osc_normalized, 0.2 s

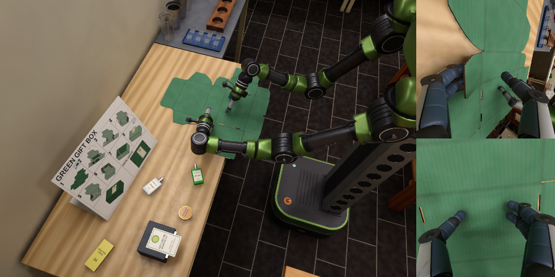R 641 -20 882, 26 -4 -96, -2 -100 3, 73, tips 0 -45 146, 12 45 146, -12 45 147. L 726 137 911, 19 -66 -72, -6 -74 67, 55, tips 0 37 146, 12 -35 147, -12 -35 146. Base. Camera 492 935 2089, 14 -51 -85, -95 -30 3

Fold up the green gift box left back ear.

[0.003, -0.002, -0.001, 0.000, 0.000, 0.000, -0.29, 0.000, -0.007, -0.005, 0.000, 0.000, 0.000, 0.000, 0.000, 0.000, 0.005, -0.103, 0.071, 0.166, 0.013, -0.028, 0.14, 0.000, 0.000, 0.000, 0.000, 0.000, 0.000, 0.000, 0.000, 0.000, 0.000, 0.000, 0.000]
